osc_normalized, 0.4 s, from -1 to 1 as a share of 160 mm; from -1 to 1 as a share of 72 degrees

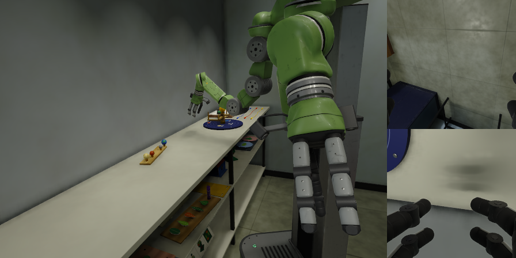R 401 -630 142, 22 -41 -88, 52 82 -25, 42, tips 18 -29 147, 18 29 147, -18 29 147, -18 -29 147. L 293 674 247, 4 50 -87, -54 -72 -44, 126, tips 18 74 147, 18 -74 147, -18 -74 147, -18 74 147. Base. Camera 470 925 437, -3 -97 -25, -100 5 -7

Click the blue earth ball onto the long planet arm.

[0.169, 0.123, -0.024, -0.078, 0.066, 0.206, 0.34, 0.000, 0.000, 0.000, 0.000, 0.000, 0.000, 0.000, 0.000, 0.000, 0.000, 0.000, 0.000, 0.000, 0.000, 0.000, 0.000, 0.000, 0.000, -1.00, 0.000, 0.000, 0.000, 0.000, 0.000, 0.000, 0.000, 0.000, 0.000, 0.000, 0.000, 0.000, 0.000, 0.000, 0.000]
